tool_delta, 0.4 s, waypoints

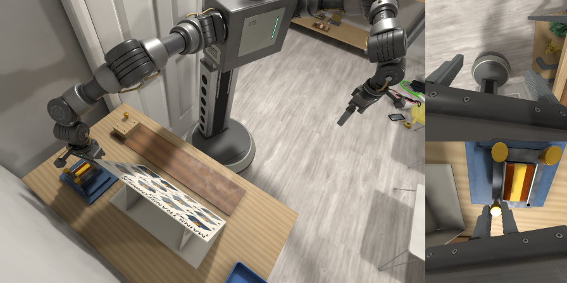R -392 802 432, -1 100 0, -94 -1 34, 18. L 559 621 572, 0 100 0, -84 0 -55, 110. Base. Camera 901, 5 82 57, 100 -7 0

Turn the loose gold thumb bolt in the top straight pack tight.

R499500500501500603482 L500500500 B500500500
